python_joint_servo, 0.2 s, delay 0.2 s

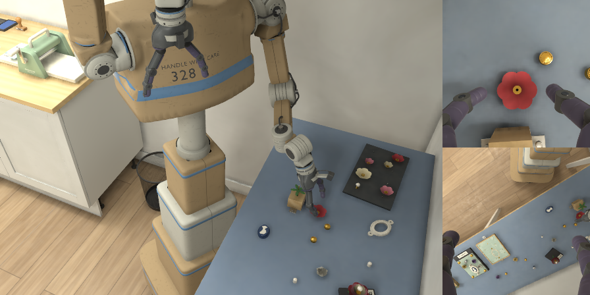R joints 166 7 -127 88 -84 75 58, 299 -176 608, 0 0 -100, 0 100 0, 126, tips 0 -74 146, 0 74 147. L joints 15 8 -40 82 41 -77 121, 431 244 50, 35 23 -91, 54 -84 0, 68, tips 0 43 146, 0 -42 147. Torso joints 749. Base. Camera 1043 -509 1148, -63 38 -68, 52 85 0
right.servo_j([2.893, 0.116, -2.221, 1.536, -1.466, 1.303, 1.007])
right.gripper.move(0.126)
right.move_thumb(0.000, -0.074, 0.146)
right.move_index(0.000, 0.074, 0.147)
left.servo_j([0.258, 0.139, -0.703, 1.428, 0.717, -1.349, 2.113])
left.gripper.move(0.068)
left.move_thumb(0.000, 0.043, 0.146)
left.move_index(0.000, -0.042, 0.147)
torso.move(0.749)
base.move(0.000, 0.000, 0.000)

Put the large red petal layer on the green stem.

left.servo_j([0.237, 0.094, -0.640, 1.345, 0.662, -1.257, 2.116])
